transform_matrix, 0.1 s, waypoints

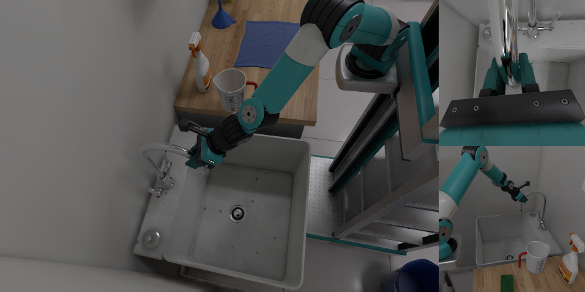R 713 312 603, 70 25 -67, 23 -97 -13, 24. Camera 492 601 1300, 19 -43 -88, -97 -20 -11
matrix: 0.681 0.225 0.696 0.713 0.062 -0.966 0.251 0.312 0.729 -0.128 -0.672 0.603; gripper: 0.024

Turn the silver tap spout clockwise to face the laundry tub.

matrix: 0.680 0.234 0.695 0.713 0.062 -0.963 0.263 0.311 0.730 -0.136 -0.669 0.603; gripper: 0.068
